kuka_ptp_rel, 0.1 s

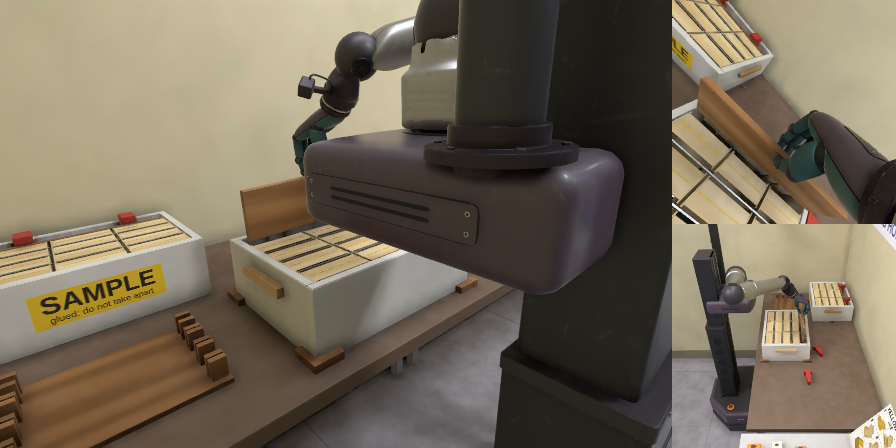R joints 83 77 84 134 63 -53 -128, 435 -58 1004, 2 -7 -100, 98 19 0, 6, tips 15 35 124, 21 58 125, 3 55 125, -12 52 122, -28 53 109. Torso joints 797. Base. Camera -186 383 1145, 75 -59 -31, -63 -78 -5

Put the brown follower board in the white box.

PTP_REL {A1 -0.50, A2 0.28, A3 -0.47, A4 -0.05, A5 -0.75, A6 -0.12, A7 0.58}
GRIP(0.0)
